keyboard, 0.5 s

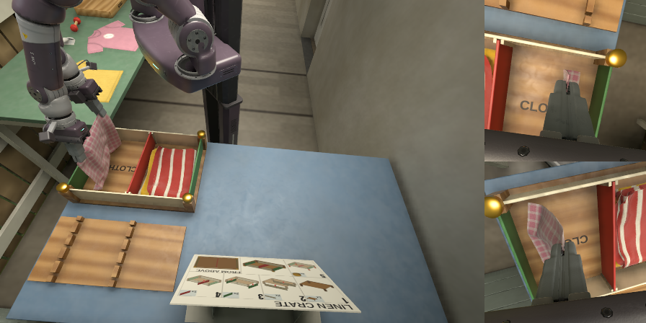R -478 613 600, 19 98 -5, 98 -19 -5, 2. L -486 625 411, -2 95 -30, -100 0 6, 2. Base. Camera 1644, 5 83 55, 100 -6 0

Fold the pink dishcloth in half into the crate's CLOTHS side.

R> d13 f12 s1 x2 L> d13 f13 x2
